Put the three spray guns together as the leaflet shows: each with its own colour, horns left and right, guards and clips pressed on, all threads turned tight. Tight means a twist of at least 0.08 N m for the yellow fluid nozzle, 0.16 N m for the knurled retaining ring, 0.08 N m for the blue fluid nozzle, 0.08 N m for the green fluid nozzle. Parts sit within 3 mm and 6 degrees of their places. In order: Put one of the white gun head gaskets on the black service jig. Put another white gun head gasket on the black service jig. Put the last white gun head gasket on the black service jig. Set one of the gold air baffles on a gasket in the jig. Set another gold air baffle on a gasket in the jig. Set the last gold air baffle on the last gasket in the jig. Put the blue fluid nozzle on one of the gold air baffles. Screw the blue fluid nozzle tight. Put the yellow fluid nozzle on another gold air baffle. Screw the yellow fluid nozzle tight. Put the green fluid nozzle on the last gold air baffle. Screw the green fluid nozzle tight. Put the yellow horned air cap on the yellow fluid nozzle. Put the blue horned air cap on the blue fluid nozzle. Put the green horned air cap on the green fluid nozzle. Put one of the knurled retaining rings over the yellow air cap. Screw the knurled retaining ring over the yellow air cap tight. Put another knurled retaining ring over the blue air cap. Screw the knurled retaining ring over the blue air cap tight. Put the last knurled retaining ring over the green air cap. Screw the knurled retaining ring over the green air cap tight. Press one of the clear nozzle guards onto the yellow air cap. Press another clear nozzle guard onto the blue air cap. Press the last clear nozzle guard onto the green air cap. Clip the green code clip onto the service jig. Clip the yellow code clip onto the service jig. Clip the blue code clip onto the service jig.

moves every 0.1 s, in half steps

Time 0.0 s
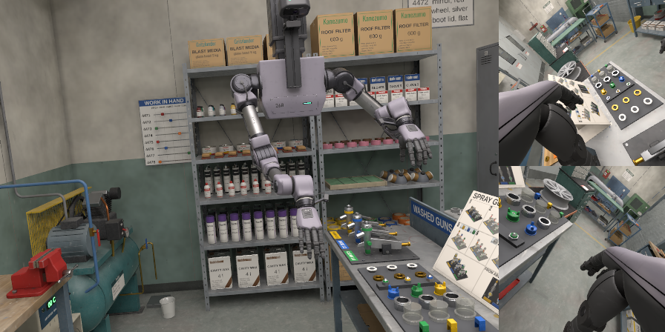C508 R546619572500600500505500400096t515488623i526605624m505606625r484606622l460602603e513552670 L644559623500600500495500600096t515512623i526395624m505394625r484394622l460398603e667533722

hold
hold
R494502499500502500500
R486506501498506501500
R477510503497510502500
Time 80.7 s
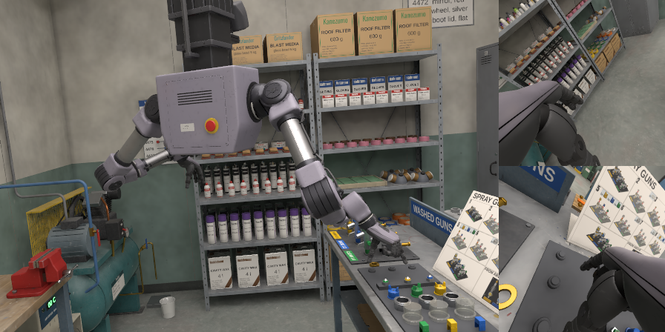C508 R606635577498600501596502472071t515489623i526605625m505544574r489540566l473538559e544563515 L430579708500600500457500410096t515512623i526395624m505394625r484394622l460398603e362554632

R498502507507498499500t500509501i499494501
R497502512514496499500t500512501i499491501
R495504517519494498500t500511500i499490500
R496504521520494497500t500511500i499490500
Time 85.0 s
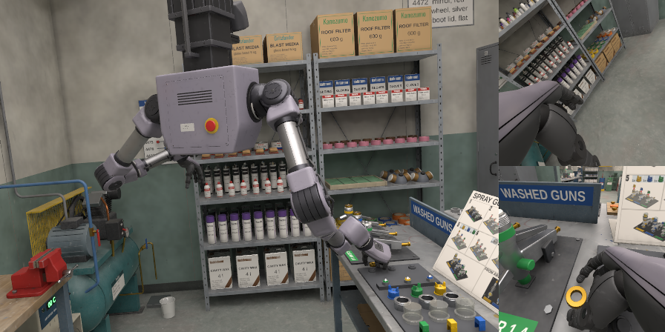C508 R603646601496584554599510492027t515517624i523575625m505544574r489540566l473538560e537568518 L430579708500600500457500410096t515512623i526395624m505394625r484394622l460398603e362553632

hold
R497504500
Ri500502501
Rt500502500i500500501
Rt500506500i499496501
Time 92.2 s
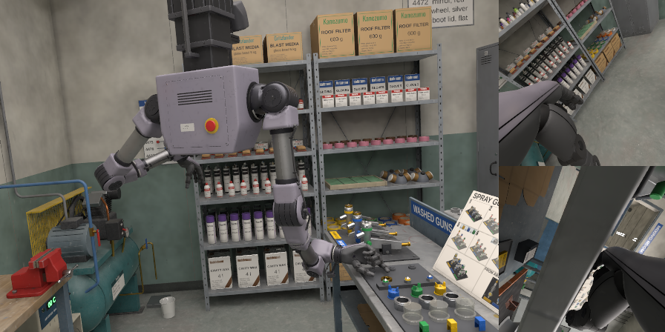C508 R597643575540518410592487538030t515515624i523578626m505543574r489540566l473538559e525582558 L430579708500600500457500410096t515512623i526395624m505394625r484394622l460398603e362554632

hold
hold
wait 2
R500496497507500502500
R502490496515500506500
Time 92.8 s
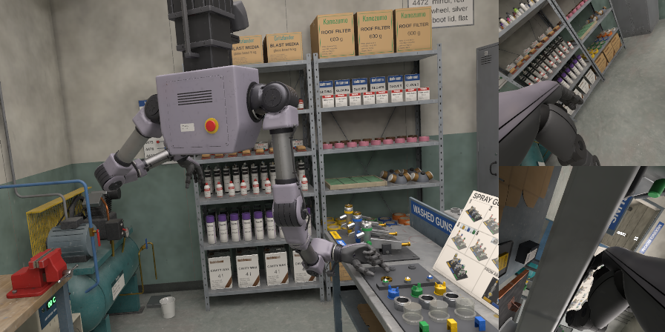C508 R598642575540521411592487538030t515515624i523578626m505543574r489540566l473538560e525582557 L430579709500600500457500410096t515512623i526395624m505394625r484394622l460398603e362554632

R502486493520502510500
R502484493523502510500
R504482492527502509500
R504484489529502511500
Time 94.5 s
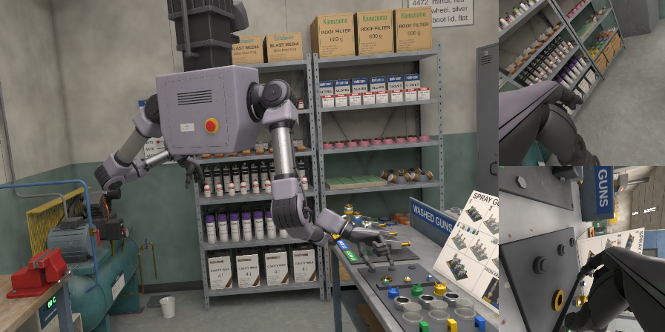C508 R599635571527569433595489528042t515508625i524587627m505543574r489540566l473538560e523575531 L430579708500600500457500410096t515512623i526395624m505394625r484394622l460398603e362554632

Rt500477498i502522498
Rt500483498
hold
hold
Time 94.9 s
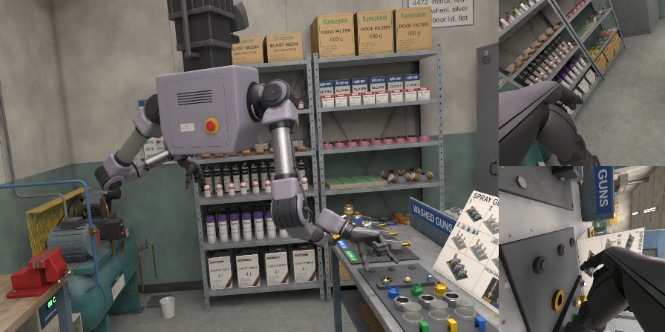C508 R599635571527569433595489528071t515488623i526605625m505543574r489540566l473538560e523575531 L430579708500600500457500410096t515512623i526395624m505394625r484394622l460398603e362554632

hold
hold
R502498496508500504500t500508501i499494501
R502498493515502506500t500511501i499491501
R504496489519502508500t500513501i499489501
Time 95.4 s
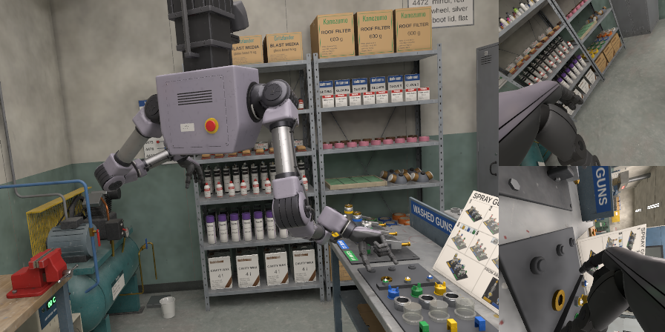C508 R599635570524575438596490526058t515497624i525597626m505543574r489540566l473538560e524574529 L430579708500600500457500410096t515512623i526395624m505394625r484394622l460398603e362553632

R503498490523502510500t500511497i499490498
R504498489526502510500t500511492i499489494
R506500488527502509500t500511487i499489489
R506500488529502511500t501510487i500490487
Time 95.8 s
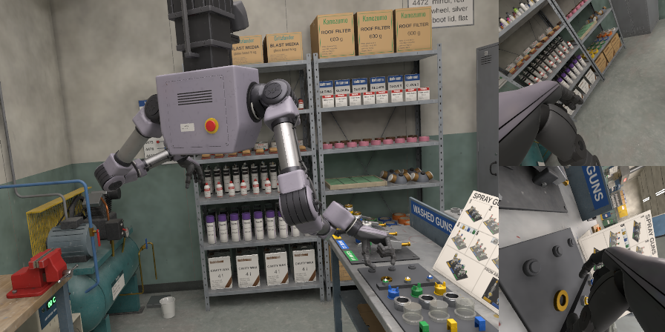C508 R600635568518587454597493523036t515512614i524582617m505543574r489540566l473538560e528569519 L430579708500600500457500410096t515512623i526395624m505394625r484394622l460398603e362553632

R506502488530502512500t501504493i500496493
R506504488530502512500t500504496i500497494
R504506486530502512500t500501500i500499500
R504508486530502512500t500505499i500495499m500500498r500500498l500500498
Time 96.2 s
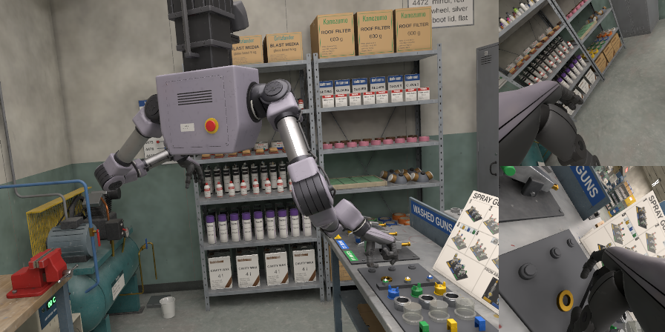C508 R601637566508596474598497521029t515516609i524577611m505543574r489540566l473538559e537560508 L430579708500600500457500410096t515512623i526395624m505394625r484394622l460398603e362553632

R506508488530502512500t500501499i500498499m500501500r500500499l500499500
R504508489527502512500t500500499m500500501r500500501l500500501
R504508489523502510500m500500501r500500501l500500501
R503508490521502507500
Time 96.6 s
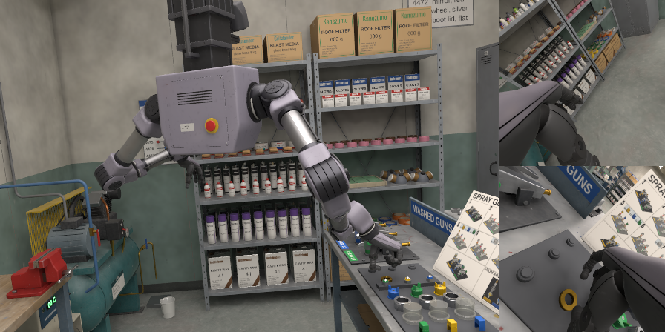C508 R602639565500600493598501519027t515517608i523575610m505543574r489540566l473537560e545549500 L430579708500600500457500410096t515512623i526395624m505394625r484394622l460398603e362553632

R504508492518502506500
hold
hold
hold
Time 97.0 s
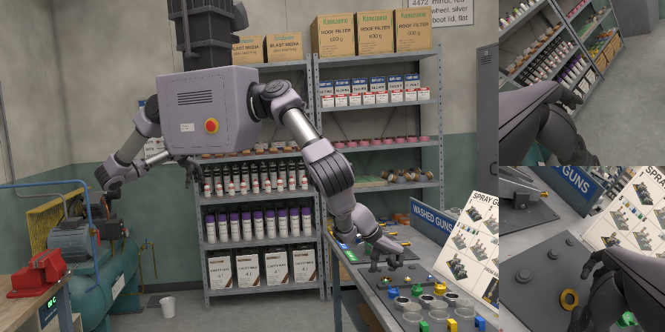C508 R602640564498600499598502519027t515517608i524575610m505543574r489540566l473538560e548546498 L430579708500600500457500410096t515512623i526395624m505394625r484394622l460398603e362553632

hold
R497516500501498502500
R496530501
R496534501
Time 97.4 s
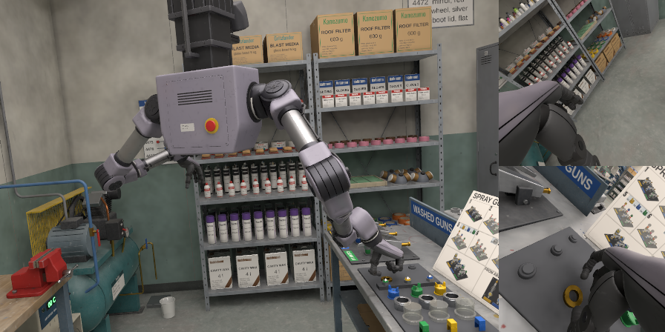C508 R601644564497600500598503520027t515517608i524575610m505543574r489540566l473538560e546548500 L430579708500600500457500410096t515512623i526395624m505394625r484394622l460398603e362554632

R498530501
R502524499
R500518500
R500510500
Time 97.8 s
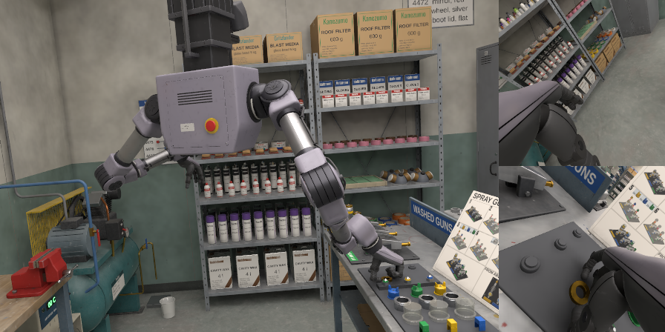C508 R601648564497600500598503520027t515517608i523575609m505543574r489540566l473538560e542553503 L430579708500600500457500410096t515512623i526395624m505394625r484394622l460398603e362554632

hold
Ri500501501
R497502500500500500500
Ri500502502
hold
Rt500503500i500500501
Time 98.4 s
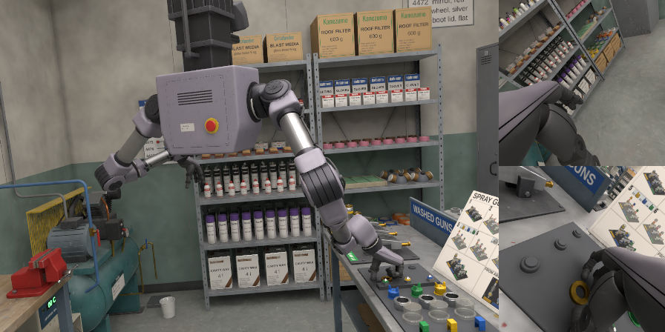C508 R601648564498600500598502520027t515517608i523575609m505543574r489540566l473538560e542553503 L430579708500600500457500410096t515512623i526395624m505394625r484394622l460398603e362554632

Rt500506500i500496501
Rt500506500
Ri500496501
Rt500502500i500495500
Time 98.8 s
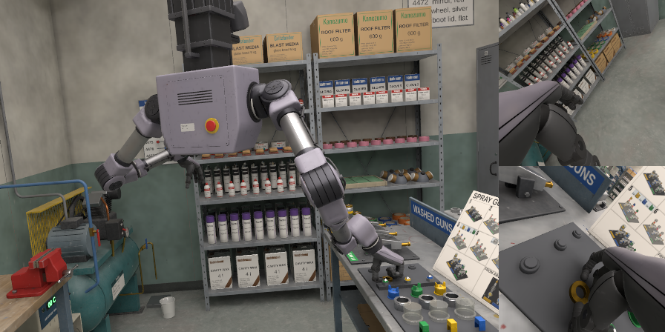C508 R602648564498600500598502520020t516523608i523573609m505543574r489540566l473538560e542553503 L430579708500600500457500410096t515512623i526395624m505394625r484394622l460398603e362554632

Rt500502500
Ri500495500
Rt500502500i500496500
Rt500502500i500496500
Rt500499500i500499500
Rt501502499i500497499m500500497r500500497l500500498
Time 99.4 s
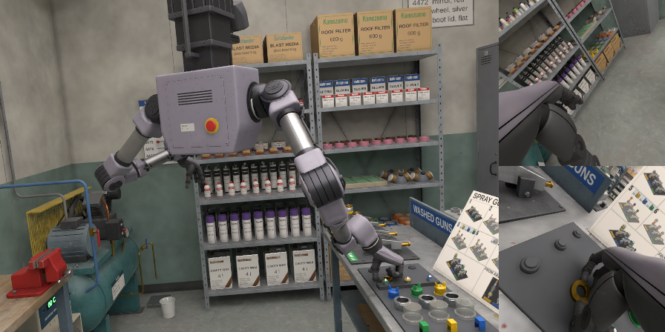C508 R602648564498600500598502520017t515524609i523569609m505543574r489540566l473538560e542553503 L430579708500600500457500410096t515512623i526395624m505394625r484394622l460398603e362554632

Ri500496499
Rt500504499i499495499m500500497r500500497l500500497
R499498498m500500497r500500497
R499494498t500504499m500500497r500500497l500500498
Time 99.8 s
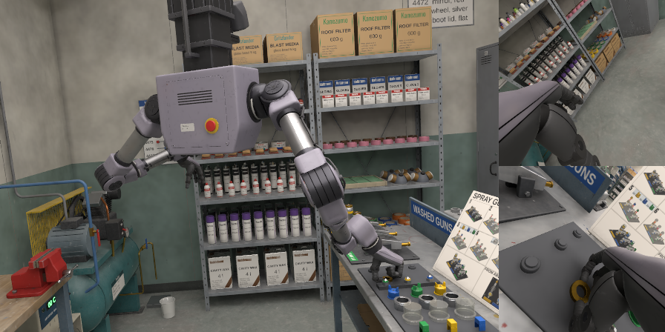C508 R601648564497600500598502520016t515525608i523568609m505544570r489540562l473538557e542553502 L430579708500600500457500410096t515512623i526395624m505394625r484394622l460398603e362554632

R500486500t501505499i500495499m500500497r500500497l500500498
R501482502m500500497r500500497l500500498
R500486500490500497500m500500497l500500498
R498490501482498494500m500500497r500501497l500501498
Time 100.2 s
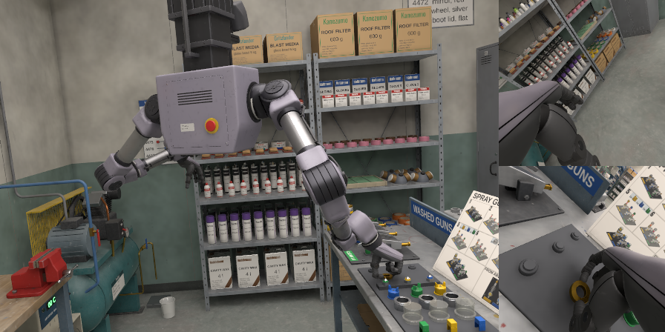C508 R601645564498600497598502520016t515525608i523567610m505544566r489540559l473538554e543552501 L430579708500600500457500410096t515512623i526395624m505394625r484394622l460398603e362553632

R498490507475498491500
R498490507469498489500m500501498l500501498
R498490507467496488500m500501498r500501499
R498490507467496488500
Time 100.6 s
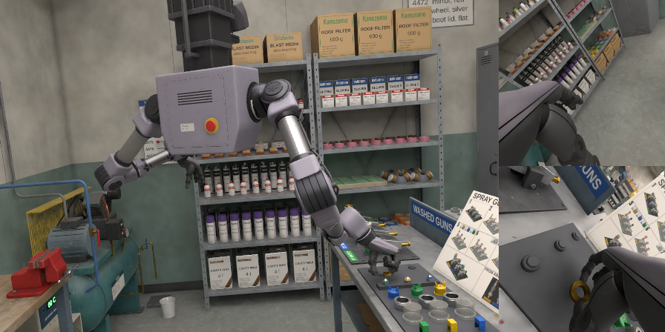C508 R601643564506597476598499522016t515525608i523567610m505544564r488541556l473539552e537559507 L430579708500600500457500410096t515512623i526395624m505394625r484394622l460398603e362554632

R498492507466496489500r500502499l500501499
R498494507466496489500
R498494507467498488500
R498496507467498488500
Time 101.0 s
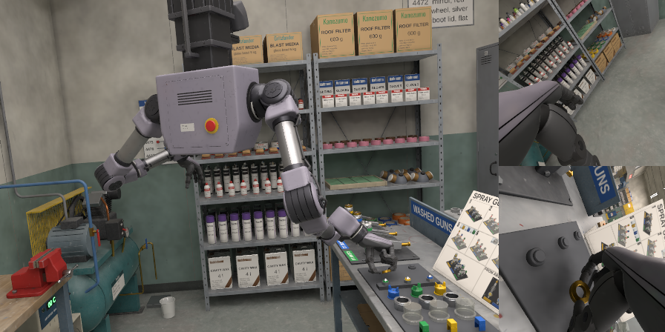C508 R601641565516587453597496525016t515525608i523567610m505545563r488543555l472540551e531567517 L430579708500600500457500410096t515512623i526395624m505394625r484394622l460398603e362554632

R498498507467496488500
R498500507467496488500
R498500507466498489500
R498502507466498489500
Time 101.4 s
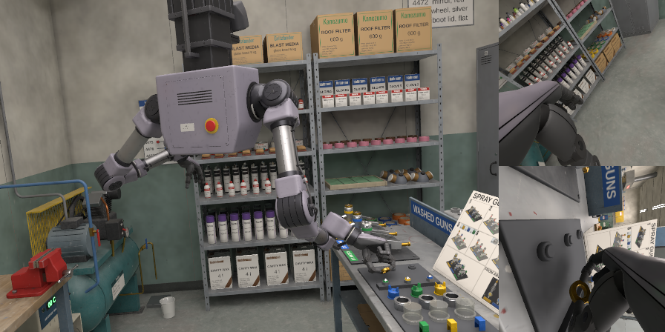C508 R601640565524570433596494528016t515525608i523567610m505545563r488543555l472540551e526574528 L430579708500600500457500410096t515512623i526395624m505394625r484394622l460398603e362554632

R498504507469496489500
R498506504467496488500
R499506506466496489500
R498508507469498489500
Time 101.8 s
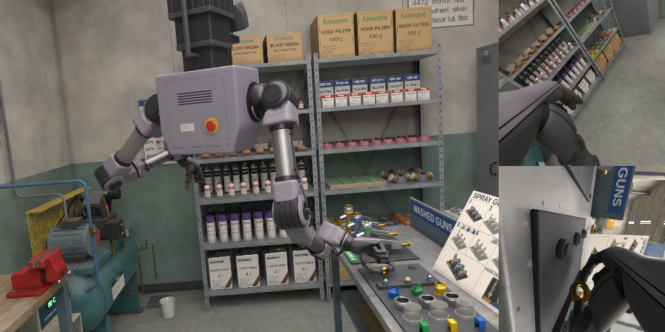C508 R601640566532549419594493533016t515525608i523567610m505545563r488543555l472540551e524578538 L430579708500600500457500410096t515512623i526395624m505394625r484394622l460398603e362554632

R498508507467498488500
R497508505469496489500
R497508505473496491500
R500508503479498493500
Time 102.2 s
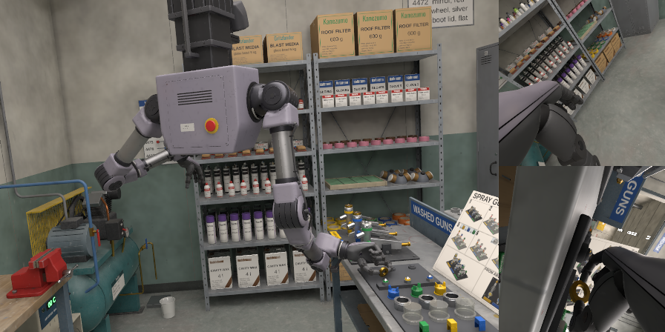C508 R600641567537526411593493537016t515525608i523567610m505545563r488543555l472540551e525580547 L430579708500600500457500410096t515512623i526395624m505394625r484394622l460398603e362554632

hold
R500500500497500500500
hold
hold
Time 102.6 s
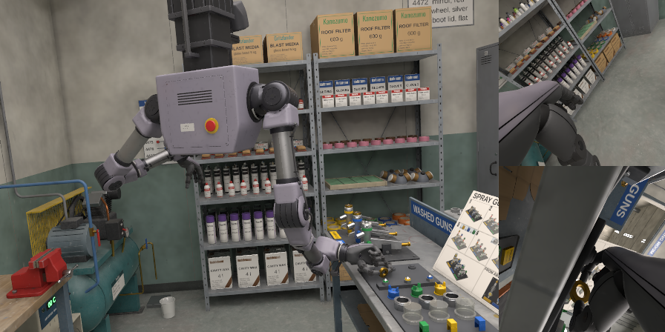C508 R600641568538521410593493537016t515525608i523567610m505545563r488543555l472540551e526581549 L430579708500600500457500410096t515512623i526395624m505394625r484394622l460398603e362554632

hold
R500504500
R500506500
hold
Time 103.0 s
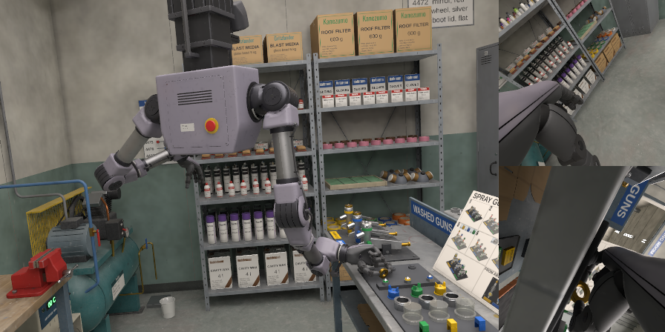C508 R600642568538521410593493537016t515525608i523567610m505545563r488543555l472540551e526581550 L430579708500600500457500410096t515512623i526395624m505394625r484394622l460398603e362554632

R500504500
hold
R500502500
R500502500
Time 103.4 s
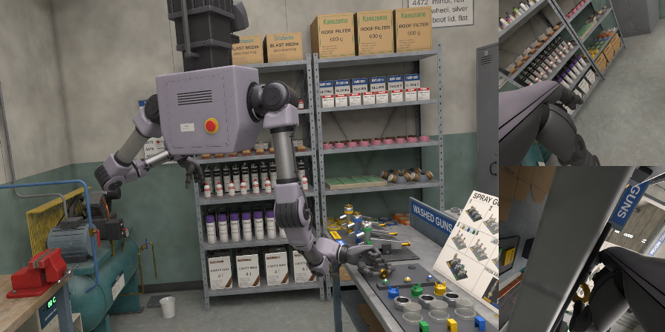C508 R600643568538521410593493537016t515525608i523567610m505545563r488543555l472540551e526581550 L430579708500600500457500410096t515512623i526395624m505394625r484394622l460398603e362553632

R500502500
R500500500
hold
hold
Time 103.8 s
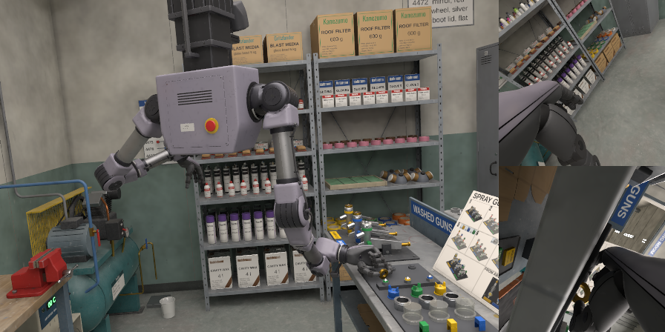C508 R600643568538521410593493537016t515525608i523567610m505545563r488543555l472540551e526581550 L430579708500600500457500410096t515512623i526395624m505394625r484394622l460398603e362554632

hold
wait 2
R500500500499500498500
R498502501
R498502504
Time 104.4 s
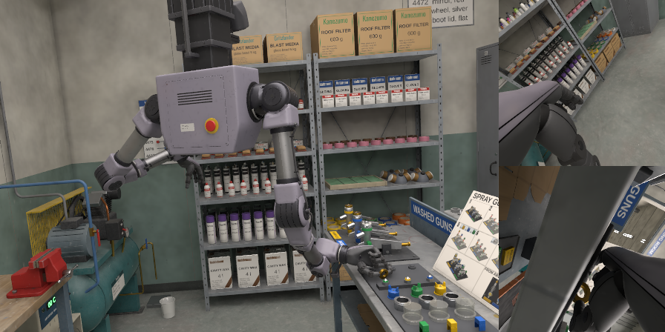C508 R600643568538521410593493537016t515525608i523567610m505545563r488543555l472540551e526581551 L430579708500600500457500410096t515512623i526395624m505394625r484394622l460398603e362554632

R498502504502500499500
R498502504
R498502507504500502500
R496502508507500502500
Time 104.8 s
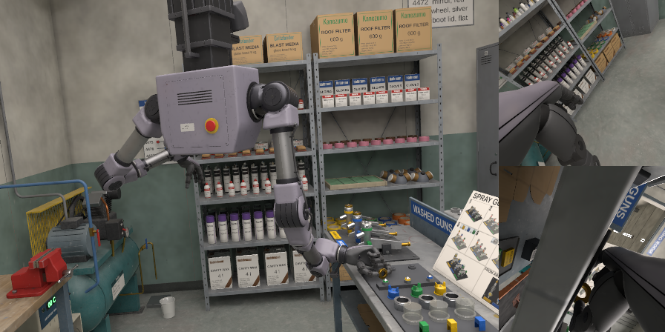C508 R600643569538522410593492537016t515525608i523567610m505545563r488543555l472540551e526581551 L430579708500600500457500410096t515512623i526395624m505394625r484394622l460398603e362554632

R496502508508500504500
R498502507513500507500i500494498l500501500
R499500506518500506500
R500500503511500504500
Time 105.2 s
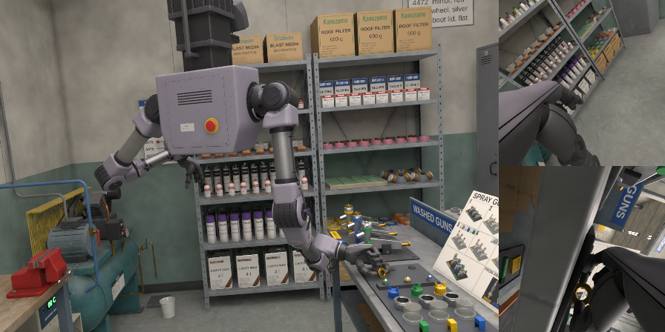C508 R599644570537532413593492536016t515525609i523566609m505545563r488543555l472540551e524581549 L430579708500600500457500410096t515512623i526395624m505394625r484394622l460398603e362553632

R498500501504500502500
hold
hold
R500502503508502504500
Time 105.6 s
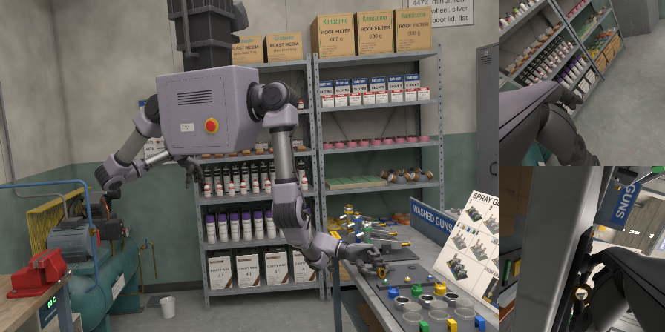C508 R599644570536534413593493536016t515525609i523566609m505545563r488543555l472540551e524580548 L430579708500600500457500410096t515512623i526395624m505394625r484394622l460398603e362553632

R500502503519502508500
R498502501526500510500
R500504500529500511500
R500504503530500512500
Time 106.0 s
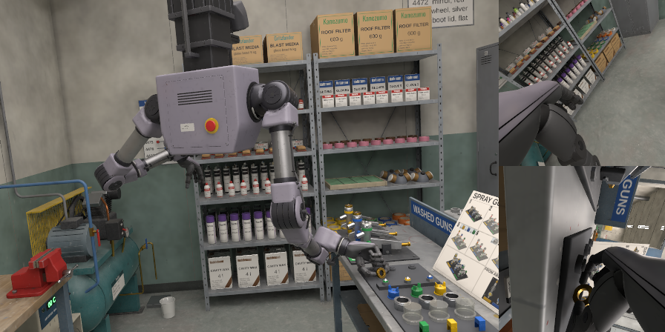C508 R599645571533551421594493534016t515525609i523566609m505545563r488543555l472540551e523579543 L430579708500600500457500410096t515512623i526395624m505394625r484394622l460398603e362553632

R498502501530502512500
R500502500530502512500
R500502500527500512500
R500502500516500508500
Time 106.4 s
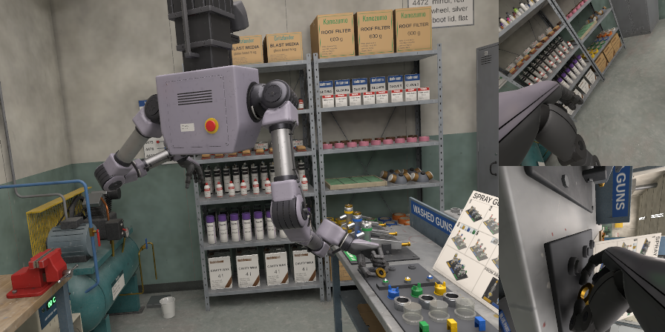C508 R598646572526570434595495532011t516528608i522562608m505545563r488543555l472540551e523577535 L430579708500600500457500410096t515512623i526395624m505394625r484394622l460398603e362553632

Rt500503500i500498500
Rt500502500m500500501r500500501l500499501
hold
Ri500500501m500500502r500499502l500499501
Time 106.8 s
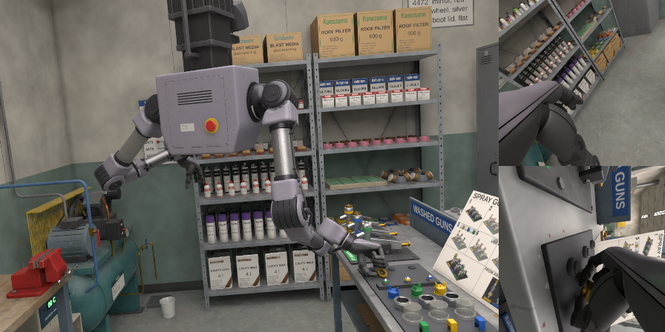C508 R598646572525572435595495532007t516531607i522561608m505545564r488543556l472540552e523577534 L430579708500600500457500410096t515512623i526395624m505394625r484394622l460398603e362553632

Rt499496501i500504501m500499503r500498503l500499502
Rt499490503i501510502m500500506r500499505l500499505
Rt499488502i501514501m500500506r500499505
Rt500489502i501513501m500500506r500499506l500499505
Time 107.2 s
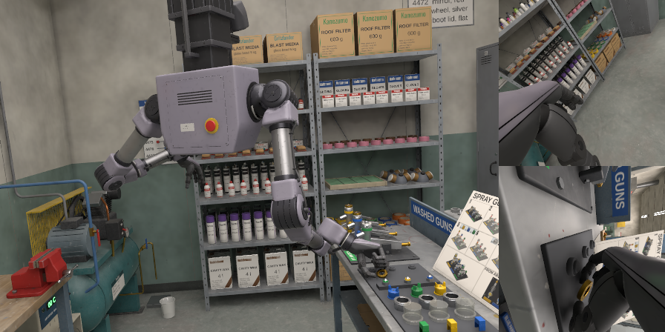C508 R598646572526572435595495532019t515522610i523568609m505544569r488541561l473539556e523577534 L430579708500600500457500410096t515512623i526395624m505394625r484394622l460398603e362553632

Rt500494500i501511501m500499505r500499505
Rt500497498i501508500l500499502
Ri501507500
Rt500500499l500500501
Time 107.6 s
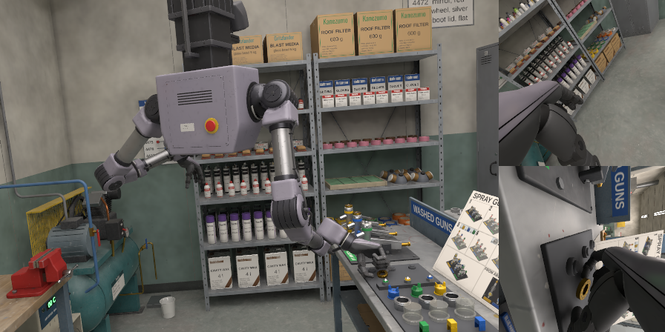C508 R598646572526572435595495532029t515517608i524578609m505543574r489540566l473537559e523577534 L430579708500600500457500410096t515512623i526395624m505394625r484394622l460398603e362554632

Ri500503501
hold
Ri500502502
Ri500501502
Ri500500502
R502498499
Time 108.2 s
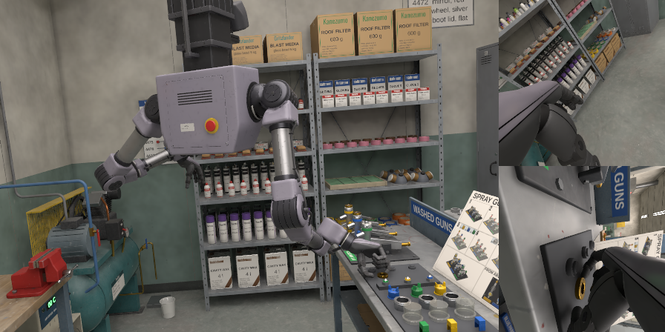C508 R598646572526572435595495532029t515517608i524578610m505543574r489540566l473538560e523577534 L430579708500600500457500410096t515512623i526395624m505394625r484394622l460398603e362554632

R500496497501500502500i500500501
R500494497508500504500
R502494499515498506500i500498499
R506492498520498510500
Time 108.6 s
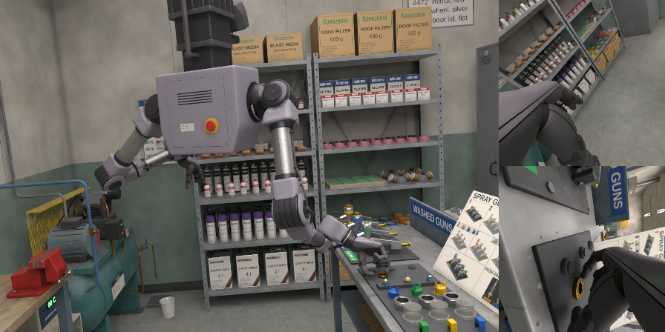C508 R598645572523578441595496532028t515517608i524577610m505543574r489540566l473538560e524575531 L430579708500600500457500410096t515512623i526395624m505394625r484394622l460398603e362553632

R508492497524498511500i500498499
R506490498528498513500
R505492496531498514500
R506492495532498515500
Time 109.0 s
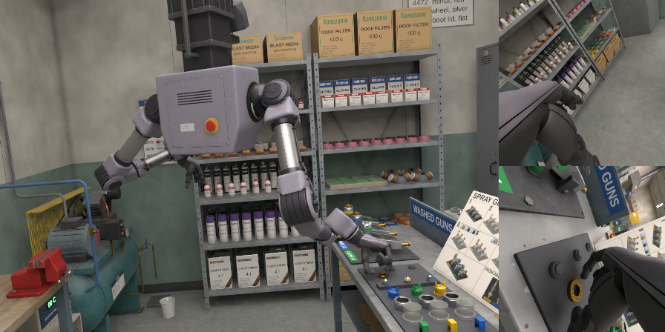C508 R600644572516590460594498533028t515517608i524576609m505543574r489540566l473538560e528570520 L430579708500600500457500410096t515512623i526395624m505394625r484394622l460398603e362553632

R508494497532498515500
R508496497532498515500
R506498498531498514500
R506498498531498514500
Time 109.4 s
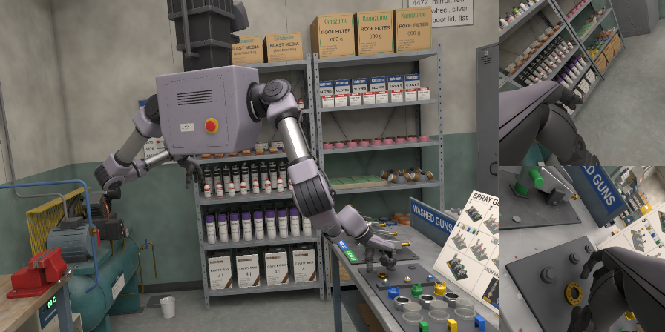C508 R601643573505598483594501534028t515517608i524576609m505543574r489540566l473538560e537561509 L430579708500600500457500410096t515512623i526395624m505394625r484394622l460398603e362553632

R506498498527498512500
R505500496523498510500
R503502498520498510500
hold
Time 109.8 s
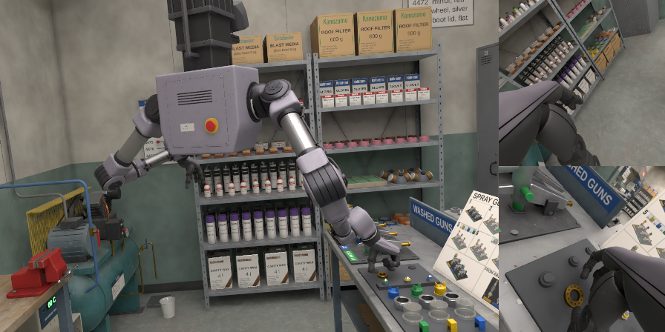C508 R601644573498600499593502536028t515517608i524576609m505543574r489540566l473538560e544553503 L430579708500600500457500410096t515512623i526395624m505394625r484394622l460398603e362553632

hold
hold
hold
R499512498
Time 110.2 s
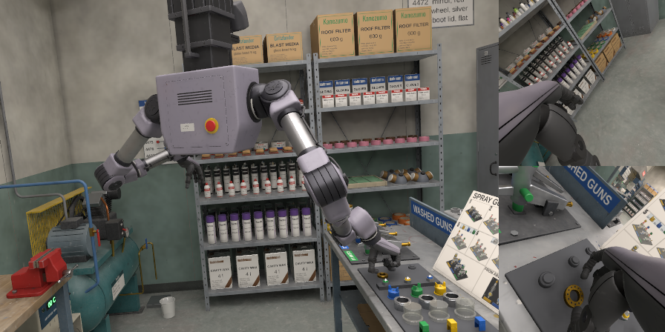C508 R601644573498600499593502536028t515517608i524576609m505543574r489540566l473538560e545553503 L430579708500600500457500410096t515512623i526395624m505394625r484394622l460398603e362553632

R499524498
R498524501501502502500
R501518502
R500510500500500500500
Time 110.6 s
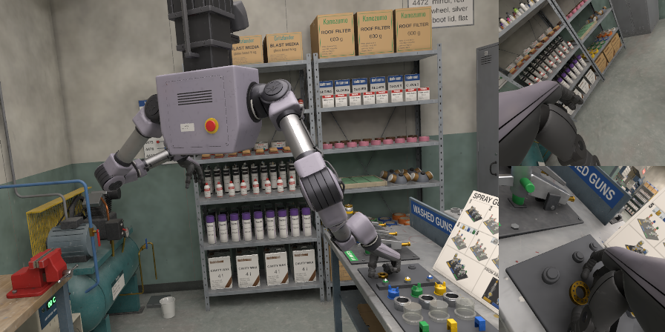C508 R601648573497600500593503535027t515517608i524575609m505543574r489540566l473538560e542556506 L430579708500600500457500410096t515512623i526395624m505394625r484394622l460398603e362554632

hold
Ri500501501
hold
Rt500503500i500499501
Rt500507500i499496501
hold
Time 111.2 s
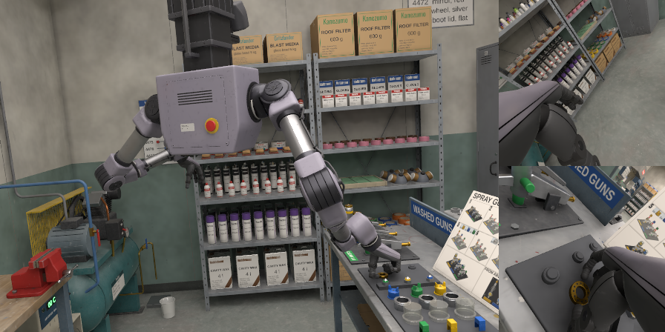C508 R601648573498600500593502536023t515521609i523574609m505543574r489540566l473538560e542556506 L430579708500600500457500410096t515512623i526395624m505394625r484394622l460398603e362554632

hold
Ri499496501
Rt500501500i499495501
Rt500501500
